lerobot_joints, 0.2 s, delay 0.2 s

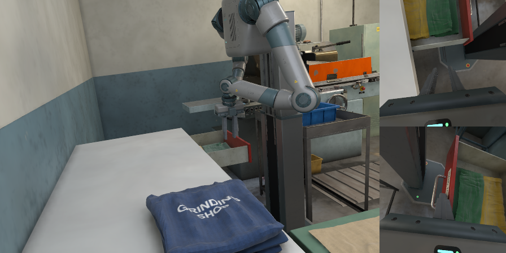R joints -49 47 -30 112 -148 22 -66, 50 -234 766, 17 49 -85, 98 1 20, 0. L joints -16 24 -39 136 15 -100 138, 212 107 883, 0 -19 -98, -100 0 0, 35. Torso joints 939. Base. Camera 683 1445 1287, -20 -95 -23, -97 23 -11
{"right_j1.pos": -48.6, "right_j2.pos": 47.0, "right_j3.pos": -29.8, "right_j4.pos": 112.3, "right_j5.pos": -148.2, "right_j6.pos": 21.9, "right_j7.pos": -66.0, "right_grip.pos": 0, "left_j1.pos": -16.3, "left_j2.pos": 23.7, "left_j3.pos": -38.7, "left_j4.pos": 135.8, "left_j5.pos": 15.3, "left_j6.pos": -100.1, "left_j7.pos": 138.3, "left_grip.pos": 27, "t1.pos": 939.4, "forward.pos": 0.0, "left.pos": 0.0, "turn_left.pos": 0.0}

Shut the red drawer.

{"right_j1.pos": -44.3, "right_j2.pos": 45.0, "right_j3.pos": -27.6, "right_j4.pos": 111.7, "right_j5.pos": -147.0, "right_j6.pos": 21.8, "right_j7.pos": -69.5, "right_grip.pos": 0, "left_j1.pos": -16.3, "left_j2.pos": 23.7, "left_j3.pos": -38.7, "left_j4.pos": 135.7, "left_j5.pos": 15.4, "left_j6.pos": -100.0, "left_j7.pos": 138.3, "left_grip.pos": 27, "t1.pos": 940.0, "forward.pos": 0.1, "left.pos": 0.0, "turn_left.pos": 0.0}
